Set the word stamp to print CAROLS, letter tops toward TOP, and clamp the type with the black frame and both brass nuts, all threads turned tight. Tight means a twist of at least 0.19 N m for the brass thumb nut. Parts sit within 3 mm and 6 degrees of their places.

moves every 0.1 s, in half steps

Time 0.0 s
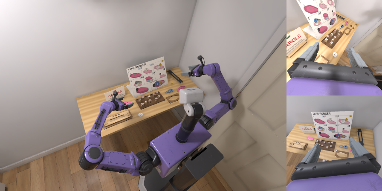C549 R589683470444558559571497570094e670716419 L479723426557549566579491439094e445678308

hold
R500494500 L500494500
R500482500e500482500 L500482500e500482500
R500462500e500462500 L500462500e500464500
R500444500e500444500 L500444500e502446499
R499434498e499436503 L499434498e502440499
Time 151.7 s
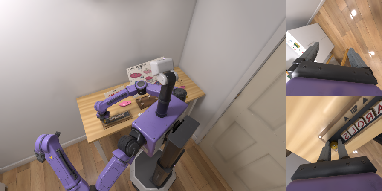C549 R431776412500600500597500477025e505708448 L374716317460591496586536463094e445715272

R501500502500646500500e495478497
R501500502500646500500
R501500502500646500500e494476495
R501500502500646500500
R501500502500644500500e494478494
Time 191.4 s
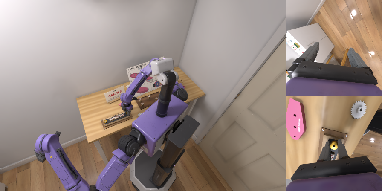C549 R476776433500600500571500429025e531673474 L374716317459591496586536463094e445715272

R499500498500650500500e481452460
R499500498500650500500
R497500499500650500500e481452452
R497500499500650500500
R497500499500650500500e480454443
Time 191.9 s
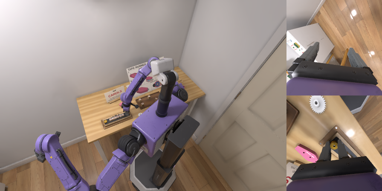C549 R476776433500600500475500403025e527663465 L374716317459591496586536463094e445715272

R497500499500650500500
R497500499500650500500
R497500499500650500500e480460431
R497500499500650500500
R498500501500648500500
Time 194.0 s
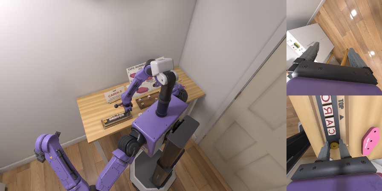C549 R476776433500600500454500589031e520650436 L374716317460591496586536463094e445715272

R502500499500476500500
R502500499500432500500
R502500499500390500500e512512551
R500500500500364500500
R500500500500354500500e517522574
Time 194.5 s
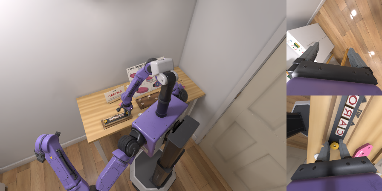C549 R476776433500600500413500550031e521651442 L374716317460591496586536463094e445715272

R501500502500352500500
R501498502500352500500e520532576
R500500500500352500500
R498500501500352500500e521542573
R500500500500352500500
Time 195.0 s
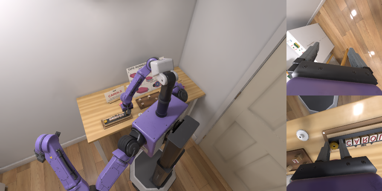C549 R476776433500600500413500451031e525657457 L374716317460591496586536463094e445715272

R499500503500352500500e522548569
R501500502500352500500
R500500500500352500500e521552559
R500500500500352500500
R500500500500352500500e519552548
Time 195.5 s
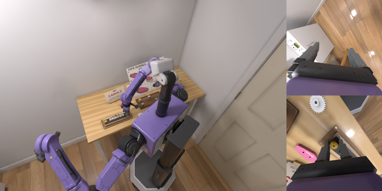C549 R476776433500600500496500400031e529667469 L374716317460591496586536463094e445715272

R501500502500352500500
R500500500500352500500e518550538
R500500500500352500500
R500500500500352500500e518550532
R500500500500350500500
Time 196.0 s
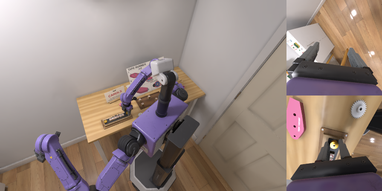C549 R476776433500600500583500445031e532676476 L374716317460591496586536463094e445715272

R500500500500350500500e517546526
R500500500500350500500
R500500500500352500500e512544519
R501500502500352500500
R500500500500352500500e514542517
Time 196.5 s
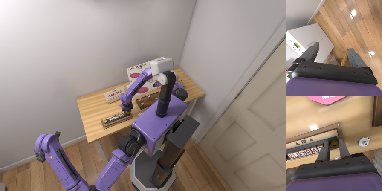C549 R476776433500600500590500543031e535685481 L374716317460591496586536463094e445715272

R500500500498352501500
R502500499500376500500
R500500500500420500500e506522506
hold
R500500500500488500500
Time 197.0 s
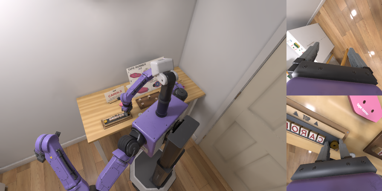C549 R476776433500600500545500589031e536691482 L374716317460591496586536463094e445715272

R500500500500496500469
hold
hold
hold
R501500497498526501500
R501500497498568501500e499484498
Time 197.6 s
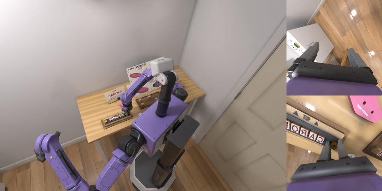C549 R476776433500600500546500589025e537691482 L374716317460591496586536463094e445715272

R501500497498610501500
R501500497500636500500e493466492
R501500497500646500500
R499500498500650500500e486462483
R499500498500650500500
